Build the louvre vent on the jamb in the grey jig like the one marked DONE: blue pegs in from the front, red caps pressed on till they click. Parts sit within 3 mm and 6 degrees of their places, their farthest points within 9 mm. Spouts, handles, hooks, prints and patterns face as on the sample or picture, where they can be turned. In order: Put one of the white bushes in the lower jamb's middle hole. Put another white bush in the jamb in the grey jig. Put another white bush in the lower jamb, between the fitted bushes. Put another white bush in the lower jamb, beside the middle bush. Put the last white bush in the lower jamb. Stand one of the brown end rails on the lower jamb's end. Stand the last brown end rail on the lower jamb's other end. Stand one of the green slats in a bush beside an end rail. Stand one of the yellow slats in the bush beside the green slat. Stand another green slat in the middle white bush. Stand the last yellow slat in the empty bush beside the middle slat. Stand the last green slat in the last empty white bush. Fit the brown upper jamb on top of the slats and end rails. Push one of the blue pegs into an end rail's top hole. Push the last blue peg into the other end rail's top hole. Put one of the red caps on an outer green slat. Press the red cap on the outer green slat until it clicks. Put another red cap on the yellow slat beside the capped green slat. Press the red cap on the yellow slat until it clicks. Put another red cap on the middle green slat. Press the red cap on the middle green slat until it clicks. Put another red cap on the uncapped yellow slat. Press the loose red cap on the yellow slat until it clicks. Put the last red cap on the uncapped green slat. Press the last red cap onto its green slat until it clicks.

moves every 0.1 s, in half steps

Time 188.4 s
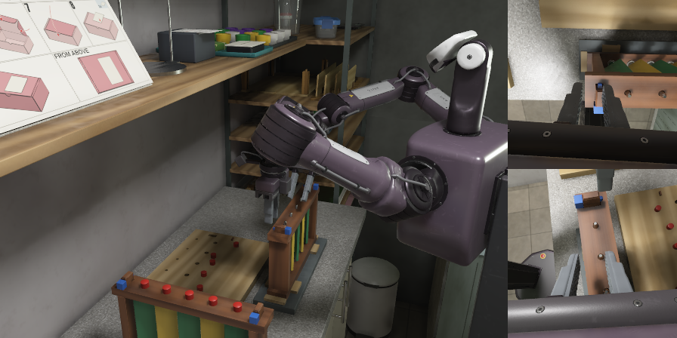C522 R532638548473579445410500544030e623569608 L509641521497600503543499590024e515559446

R568494580500514500500 L404514515505514509500
R568494580500514500500 L404528513505516509500
R569494576500514500500 L411542510506516510500
R572494576500516500500e593504515 L423558507506516510500e475542510
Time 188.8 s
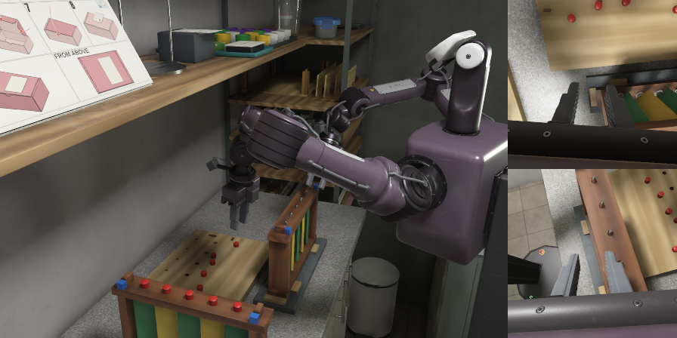C522 R547637566466579448416500554030e644571616 L488648524492599507554498584032e512562448

R572494576500516500500 L436572504506518510500e469564505
R571494577501516498500 L443582503506516510500e470572503
R570496579501514498500 L447586503506514510500e474572503
R569494581500514500500 L449588504506514510500e479570503
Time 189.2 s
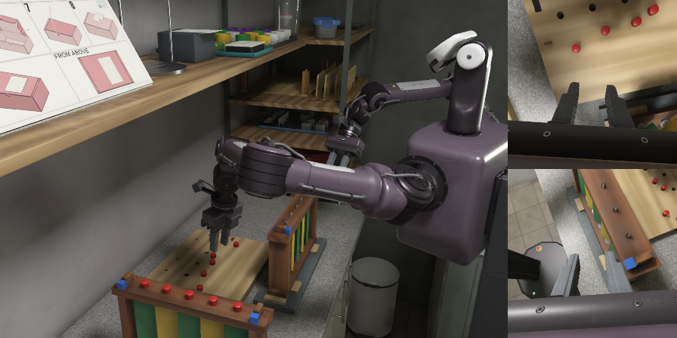C522 R562636584460579453423500564030e666573616 L475666525487598513564499577032e506577448

R569494581500514500500 L451588505506514510500e483564507
R570496579501514498500 L452586503505512509500e487552514
R570496579501514498500 L454582502504510506500
R569494578500512500500 L462568504505508504500
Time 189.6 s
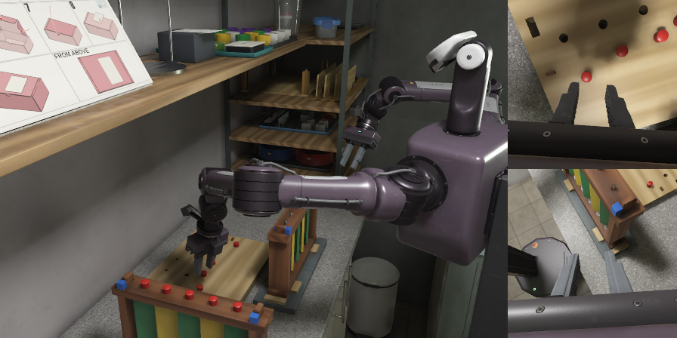C522 R577634602455579457431500572030e683578613 L464685526483597517570500571032e503588450

R569494576501510498500 L474548503505506504500
R558494564501508498500 L487526500
R541496544500506500500 L496510498
R523498525
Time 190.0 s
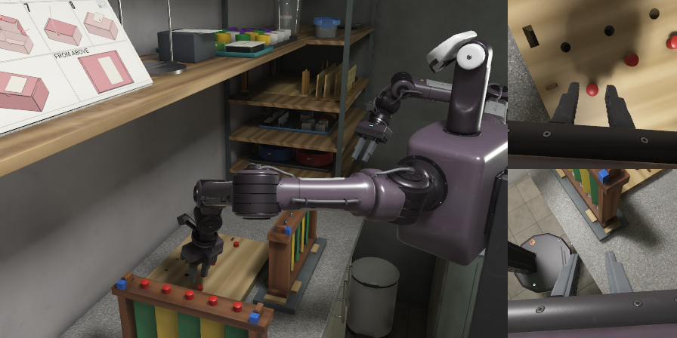C522 R588634614453578460435500576030e691583611 L461690526482597518571500570032e503591452

hold
R503498499501500498500
R501498498
hold
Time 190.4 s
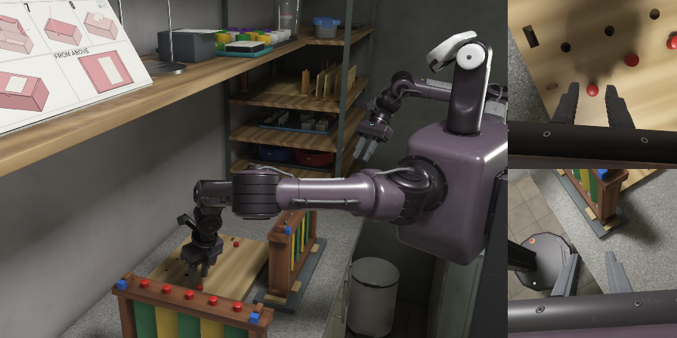C522 R588633615453579460435500576030e691583611 L461690526482597518571500570032e503591452

hold
hold
L504498497
hold
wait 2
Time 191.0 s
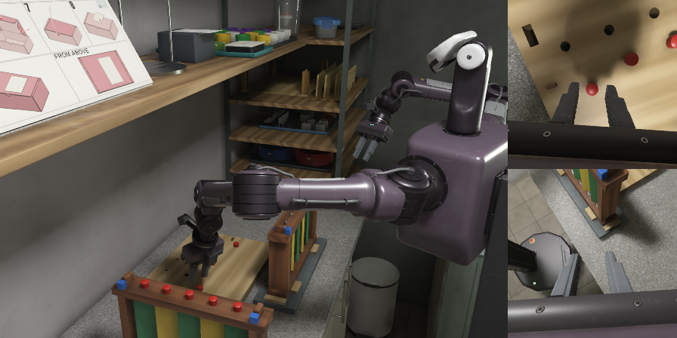C522 R588633615453579460435500576030e691583611 L461690526482597518571500570032e503591452

L500506500
L499514502
L499524502
L499530502
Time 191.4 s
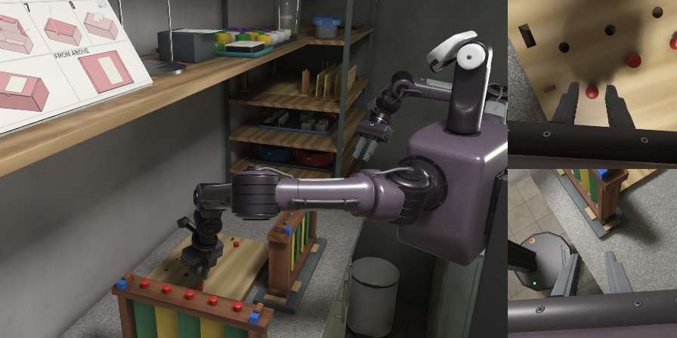C522 R588633615453579460435500576030e691583611 L461693527482597518571500570032e502592453

L500526500
L503518499
L503508499
hold
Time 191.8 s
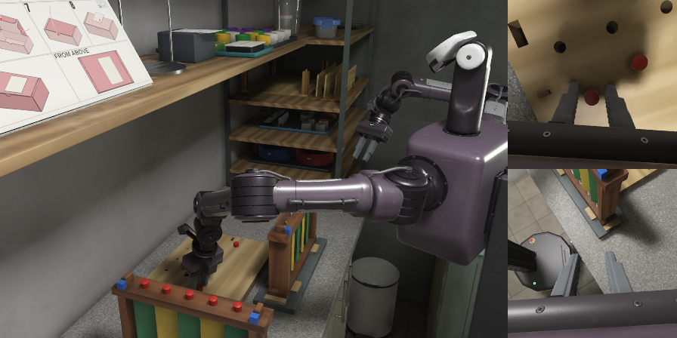C522 R588634615453579460435500576030e691583611 L460698527482597518571500570032e502594455

hold
L501498498500500500468
hold
hold
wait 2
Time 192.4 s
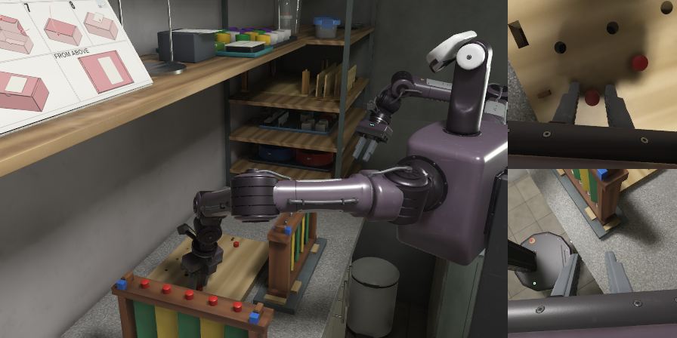C522 R588633615453579460435500576030e691583611 L460698527482597518571500570023e502594455

hold
hold
hold
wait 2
L503482499
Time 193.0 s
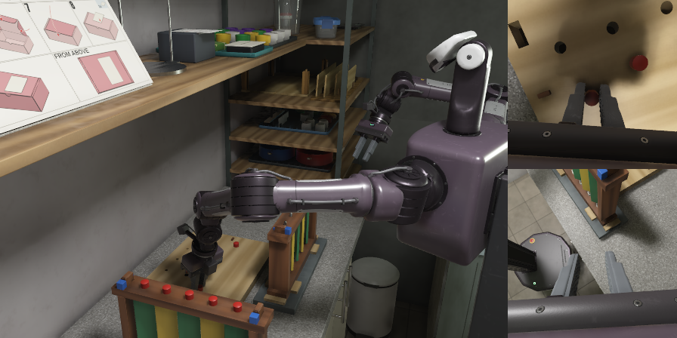C522 R588634615453579460435500576030e691583611 L460697527482597518571500570017e502594455

L504460497500496500500
L512434499500490500500
L523412503500486500500
L538402505500484500500e506462492
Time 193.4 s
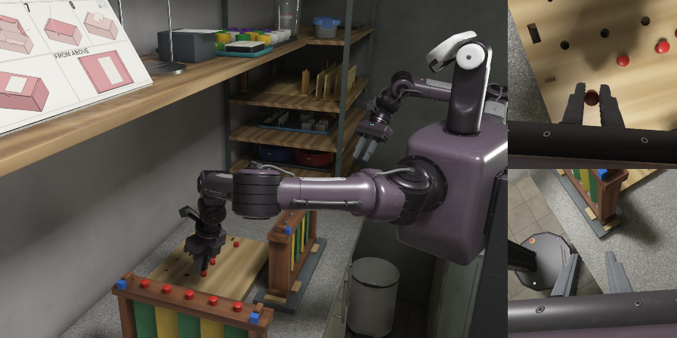C522 R588633615453579460435500576030e691583611 L464681528480596517565500576017e503589451

L547402505498482499500
L550404507498480499500
L549406509498480499500
R501500498 L549404509498480499500
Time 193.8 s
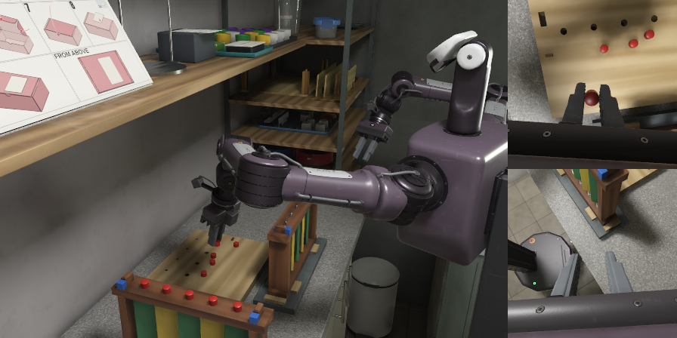C522 R589634615453579460435500576030e691583611 L474660530478597514554500584017e505582449

L554406509500478500500e512444517
L565416508500476500500e519424520
L578426505498476499500e524422523
L592446503498476499500e530424526
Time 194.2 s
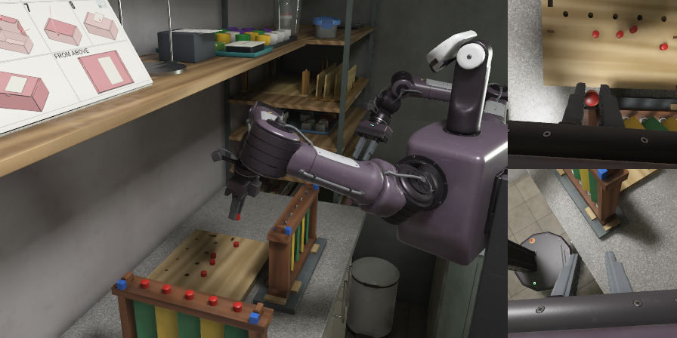C522 R588634615453579460435500576030e691583611 L489642532475596510537500593017e509568451

L601468503499478497500e531430528
L605488500501480498500e525446530
L606500498500482500500e525454535
L591506500501488498500e520466537
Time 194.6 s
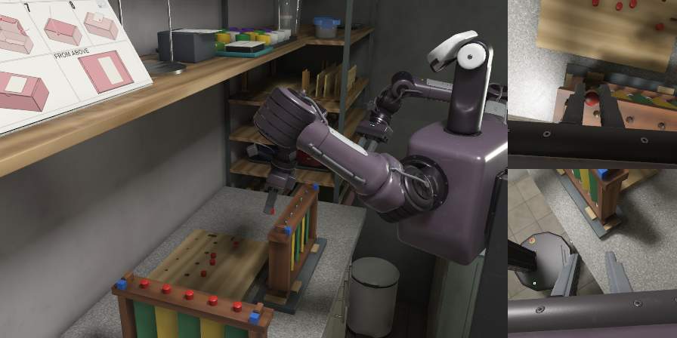C522 R589634615453579460435500576030e691583611 L512640532474596506524501597017e515554457

L572512499499492497500e510480534
L543518499
L516520499501498498500
L501514498
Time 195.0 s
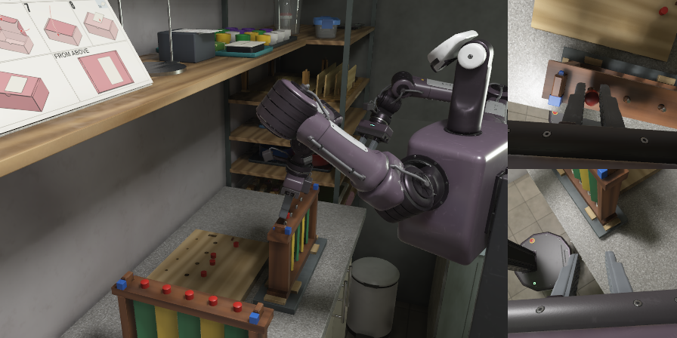C522 R589634615453579460435500576030e691583611 L520644533475597505520500598017e516552462

L498508495
hold
L502500496
hold
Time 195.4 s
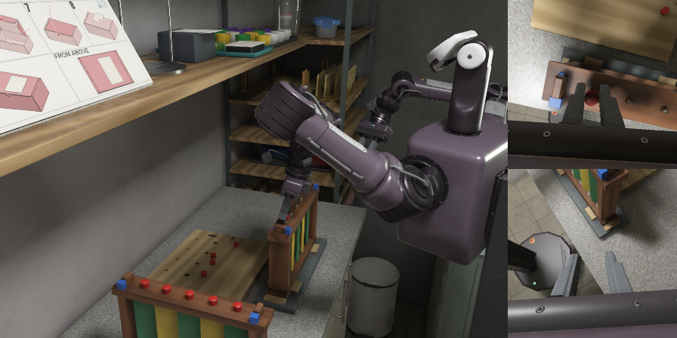C522 R589634615453579460435500576030e691583611 L520645532475597505520500598017e516553462

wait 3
L499500497
hold
L500500496
hold
hold
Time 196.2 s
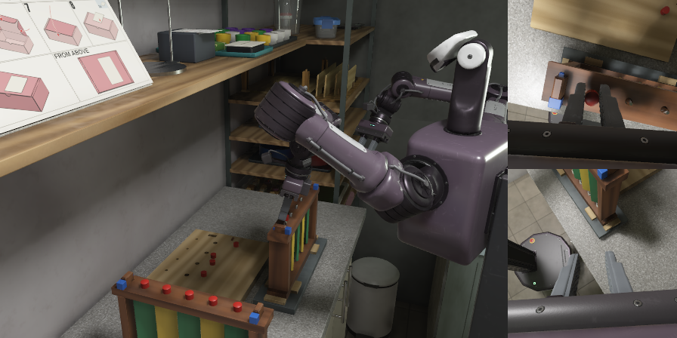C522 R589634615453579460435500576030e691583611 L520645532475597505520500598017e516553462

L499498497
L499502497
L501510498
L501518498
L501522498
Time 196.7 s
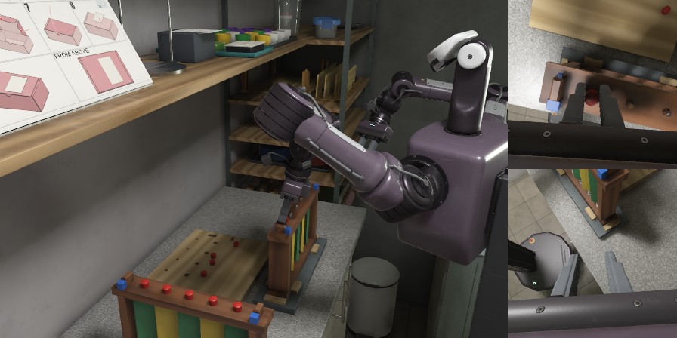C522 R589634615453579460435500576030e691583611 L519647532475597505520500598017e515554463

L502524496
L502524496
hold
L498512495
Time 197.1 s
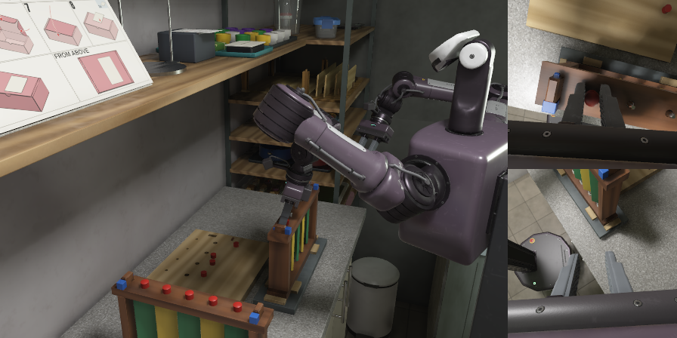C522 R589634614453579460435500576030e691583611 L520649533474596506521500598017e514555464

L496502494
L498494495
L500490496
L502490496
